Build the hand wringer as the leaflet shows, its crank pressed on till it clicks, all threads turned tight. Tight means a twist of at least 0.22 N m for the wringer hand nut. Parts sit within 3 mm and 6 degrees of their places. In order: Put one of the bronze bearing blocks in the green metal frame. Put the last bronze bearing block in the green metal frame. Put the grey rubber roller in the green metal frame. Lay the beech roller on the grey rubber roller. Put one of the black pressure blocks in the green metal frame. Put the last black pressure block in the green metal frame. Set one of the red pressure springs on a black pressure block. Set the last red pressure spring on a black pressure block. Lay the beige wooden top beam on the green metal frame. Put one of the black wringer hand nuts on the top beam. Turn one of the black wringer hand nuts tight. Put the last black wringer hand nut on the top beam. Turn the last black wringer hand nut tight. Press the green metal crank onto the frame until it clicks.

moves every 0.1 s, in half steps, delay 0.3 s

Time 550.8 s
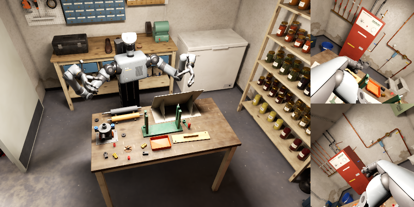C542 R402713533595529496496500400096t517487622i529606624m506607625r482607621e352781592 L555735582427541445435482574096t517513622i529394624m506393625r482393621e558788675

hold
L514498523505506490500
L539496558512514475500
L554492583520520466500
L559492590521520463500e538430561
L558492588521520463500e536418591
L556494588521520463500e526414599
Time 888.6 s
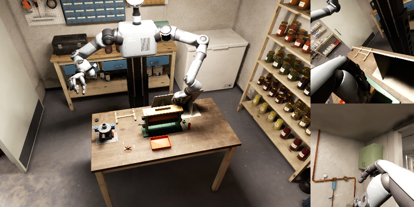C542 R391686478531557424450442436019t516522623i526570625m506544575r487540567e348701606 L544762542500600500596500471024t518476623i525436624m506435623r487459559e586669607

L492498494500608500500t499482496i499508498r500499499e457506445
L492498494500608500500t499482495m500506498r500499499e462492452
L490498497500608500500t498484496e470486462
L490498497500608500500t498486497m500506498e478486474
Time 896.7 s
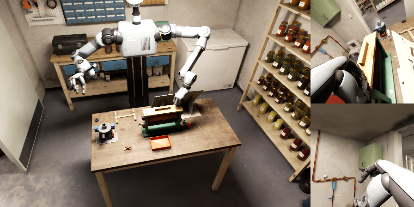C542 R390686478531557424450442436019t516522623i526570625m506544575r487540567e349700606 L544762542500600500570500571025t517475623i525435624m506433624r486458557e591658621

L495498491501576502500t499480494i500504499
L492498490501588502500m500506499
L492498490501598502500i500505499
R496504495 L490496491501602502500t499481495m500506498
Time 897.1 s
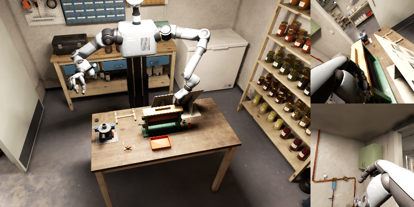C542 R390686478531557424450442436019t516522623i526570625m506544575r487540567e348700606 L544762542501600500593499538024t518475623i525434624m506433623r486457556e590662618

L488498491501604502500e460530423
L487498492501604502500t498482495e456522422
L487496492502604499500e453518425
L485496493502604499500t498483496i500504499e453514434
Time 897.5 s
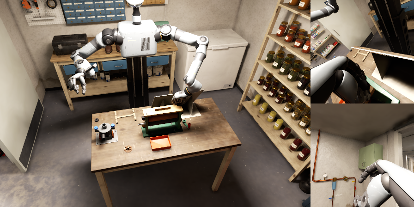C542 R391686478531557424450442436019t516522623i526570625m506544575r487540567e349701606 L545762542500600499595500469024t518475623i525434624m506433624r486457556e586671607

L483496493500604500500e456504441
L483496495501604502500e461494450
L484496497501598502500e470492462
L483496500500562500500t497486496i500506498m500506498
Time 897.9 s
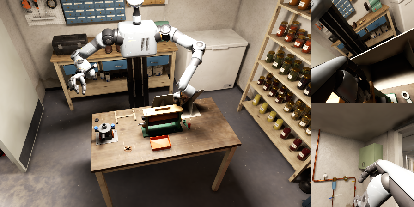C542 R391686478531557424450442436019t516522623i526570625m506544575r487540567e349701606 L545762542500600500548500412024t518474623i525434624m506433624r486457556e578674593

L484496502500524500500m500507498
R498500501 L486496503t496487496
Lt497486496i500507499
hold
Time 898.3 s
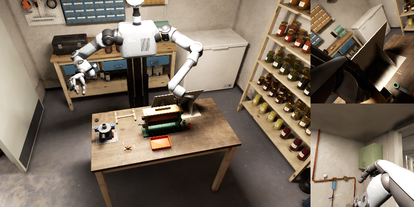C542 R391686477531557424450442436019t516522623i526570625m506544575r487540567e348701606 L545762541500600500495500400024t518473623i525432624m506431624r486457556e573673586

Lt498488497i500506499m500506498
L484496502500498500500t499496499i500502499m500502499
Lt500501500i500499500m500499500
L486498503500496500500t500501500i500499500
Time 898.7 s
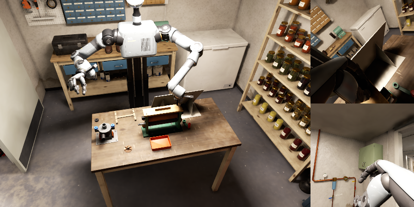C542 R391686477531557424450442436019t516522623i526570625m506544575r487540567e348701605 L545762541500600500494500400024t518473623i525432624m506431624r486457556e573673586

R494500502 L488498502t499502500i500498500m500498500
L492498501502496499500t499501500i500498500m500497500
L496498499500488500500t499505500i500496500m500495500r500501502
L500500500500454500500i500495500r500501505
